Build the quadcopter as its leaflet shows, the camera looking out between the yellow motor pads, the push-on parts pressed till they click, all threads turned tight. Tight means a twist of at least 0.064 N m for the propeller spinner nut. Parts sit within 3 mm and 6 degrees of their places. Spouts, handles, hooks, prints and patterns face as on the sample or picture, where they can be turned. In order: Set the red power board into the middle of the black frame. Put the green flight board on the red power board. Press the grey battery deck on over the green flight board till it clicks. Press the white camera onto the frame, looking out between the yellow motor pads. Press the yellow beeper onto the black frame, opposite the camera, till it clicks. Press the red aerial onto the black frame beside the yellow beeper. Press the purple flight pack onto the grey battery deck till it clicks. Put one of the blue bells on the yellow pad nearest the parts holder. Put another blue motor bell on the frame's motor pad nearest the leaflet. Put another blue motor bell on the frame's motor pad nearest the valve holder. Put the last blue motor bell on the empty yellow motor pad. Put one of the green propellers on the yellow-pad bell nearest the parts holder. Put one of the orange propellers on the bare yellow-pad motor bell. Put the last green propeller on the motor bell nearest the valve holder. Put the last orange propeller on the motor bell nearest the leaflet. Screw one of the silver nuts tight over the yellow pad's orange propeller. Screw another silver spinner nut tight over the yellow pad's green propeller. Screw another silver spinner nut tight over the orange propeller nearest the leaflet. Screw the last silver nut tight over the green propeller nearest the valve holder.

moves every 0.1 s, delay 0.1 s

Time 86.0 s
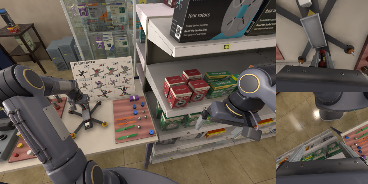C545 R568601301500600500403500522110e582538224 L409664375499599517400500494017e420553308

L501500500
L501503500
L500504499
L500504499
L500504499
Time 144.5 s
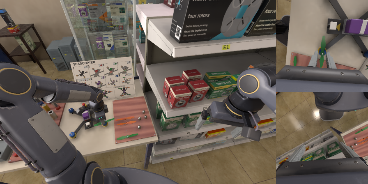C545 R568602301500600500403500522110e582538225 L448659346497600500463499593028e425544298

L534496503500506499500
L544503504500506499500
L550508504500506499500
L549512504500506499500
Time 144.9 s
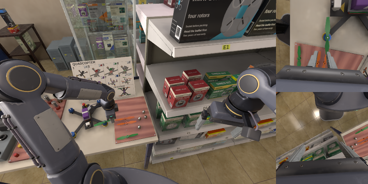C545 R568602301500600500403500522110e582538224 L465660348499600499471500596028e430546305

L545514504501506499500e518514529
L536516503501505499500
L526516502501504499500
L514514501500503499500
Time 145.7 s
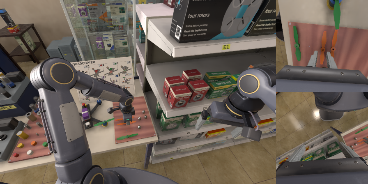C545 R568602301500600500403500522110e582538224 L483669350500600500480500598028e439554319

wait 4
L499500499
hold
hold
hold
L499505501
L499511502
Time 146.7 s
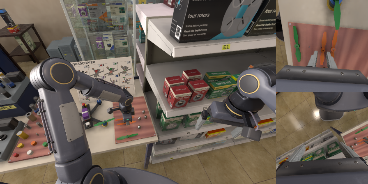C545 R568602301500600500403500522110e582538224 L482670350500600500480500598028e439554319

L500512501
L500508500
L500504499
hold
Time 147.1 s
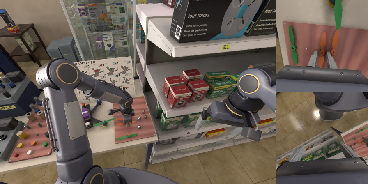C545 R568602301500600500403500522110e582538224 L482674351500600500479500598028e440556322

L500499499
L500499499501501500472
hold
L499499499500500500500
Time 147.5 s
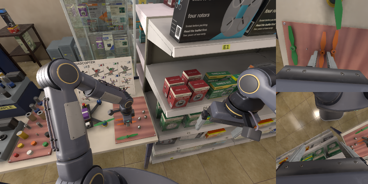C545 R568602301500600500403500522110e582538224 L482674351500600500480500598021e441556322

hold
hold
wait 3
L498487499
L495475498
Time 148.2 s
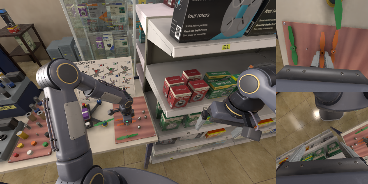C545 R568602301500600500403500522110e582538224 L482674351500600500480500598015e440555320

L487467496500499500500
L476467495500497500500
L460472493500496500500
L448479490500497500500
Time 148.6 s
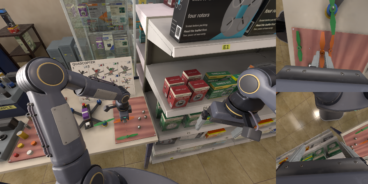C545 R568602301500600500403500522110e582538224 L475661349500600501477500597015e432547308

L440487488500497500500
L436491486500497500500
L434492483500496500500
L435492481500496500500
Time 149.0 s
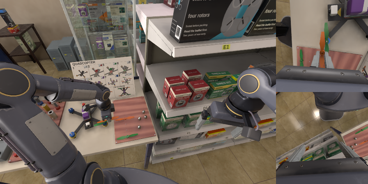C545 R568602301500600500403500522110e582538224 L446655343501600501472500596015e424542291

L437493479500497500500
L438493478500497501500
L438495477500497501500
L444500478500498500500
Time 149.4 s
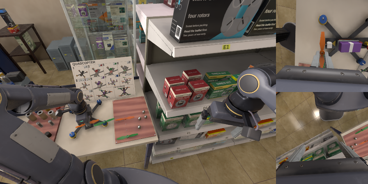C545 R568601301500600500403500522110e582538225 L422653335501600501468499595015e423539278

L456509482499498500500
L469516486
L483517493
L494513497
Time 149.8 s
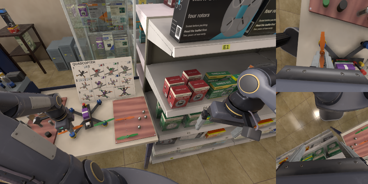C545 R568601301500600500403500522110e582538225 L406657329501600500465501594015e421540280

L500507499
hold
hold
hold
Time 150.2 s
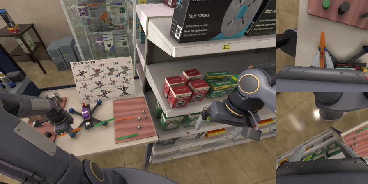C545 R568601301500600500403500522110e582538225 L405660328501600500466500594015e420541281

hold
hold
L501499500
hold
hold
L500500499
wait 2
L500501499500500501500
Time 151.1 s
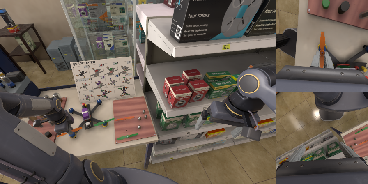C545 R568601301500600500403500522110e582538225 L405660329501600500466500594015e420541281

L500503499
L500505499
L500505499
L500505499
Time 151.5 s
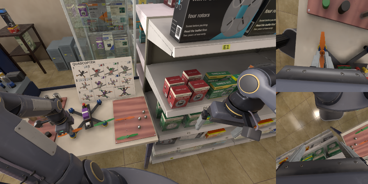C545 R568601301500600500403500522110e582538225 L405662329500600500466500594015e419542283

L500505499
L500505499
L501505499
L501505499
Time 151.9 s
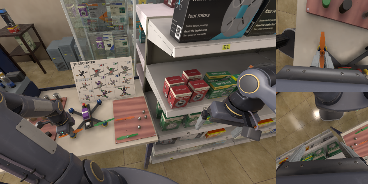C545 R568601301500600500403500522110e582538225 L405664329500600500465500594015e418542284

L500504499
L500502499
hold
hold
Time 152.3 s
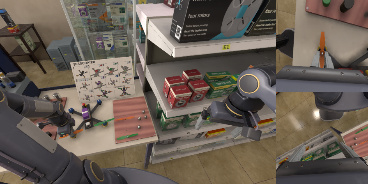C545 R568601301500600500403500522110e582538225 L405666328500600500465500594015e418543285

L500500499500500500510
hold
hold
hold
hold
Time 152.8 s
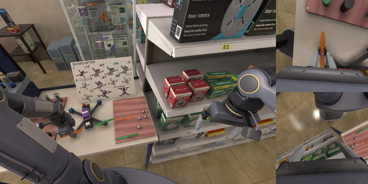C545 R568601301500600500403500522110e582538225 L405666328500600500465500594025e418543285

L501499500
hold
hold
hold
L502489500
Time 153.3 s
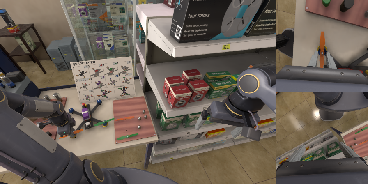C545 R568601301500600500403500522110e582538225 L405666329500600500465500594025e418543285

L507479501501500500503
L519477506501501500500
L534483511500502500500
L547491516
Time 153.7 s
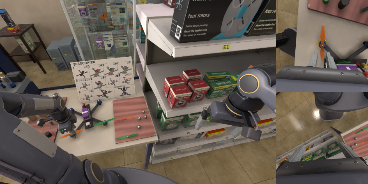C545 R568601301500600500403500522110e582538225 L413658332500600500467500594028e422540281

L556498519500501500500
L561502516500502500500
L562504510
L563504503500502499500
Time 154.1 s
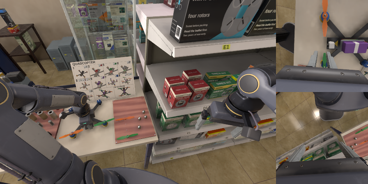C545 R568601301500600500403500522110e582538224 L438658338499600500469500595028e423541288

L564504496
L562504488500501499500
L560505483500501500500e514504522
L558507481500502500500
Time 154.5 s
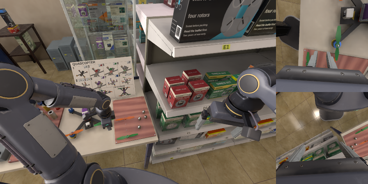C545 R568602301500600500403500522110e582538225 L464660335499600500471500596028e429543297

L553510481
L542515484500501499500
L528518489500502499500
L516516493
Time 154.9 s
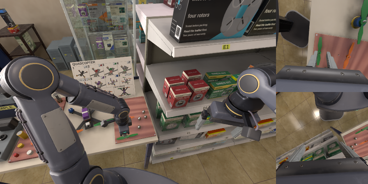C545 R568602301500600500403500522110e582538224 L482666328499600500474500597028e438546308

L507512497500501499500
L501506499
hold
hold
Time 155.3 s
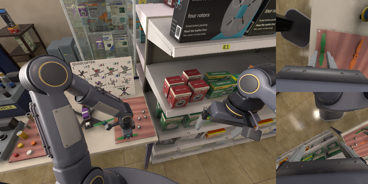C545 R568601301500600500403500522110e582538224 L484669328500600500475500597028e441547311

hold
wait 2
L500506499
L499512499
L499512499
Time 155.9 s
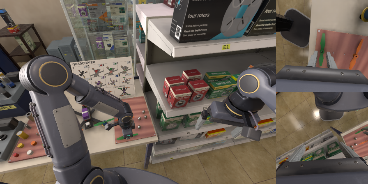C545 R568602301500600500403500522110e582538225 L484672328500600500475500597028e442548313

L500508499
L500503499
hold
hold
